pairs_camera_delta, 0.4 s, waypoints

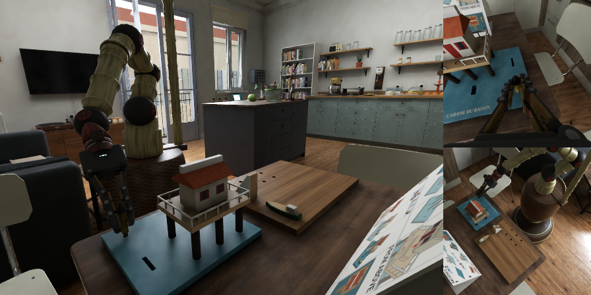R -207 148 467, 48 76 -44, -82 22 -52, 14. Camera 1062, -3 -97 -25

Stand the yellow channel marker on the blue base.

position x=+0 y=+10 z=+2 rotation rx=+0.1 ry=+0.0 rz=+0.0 grip=-5
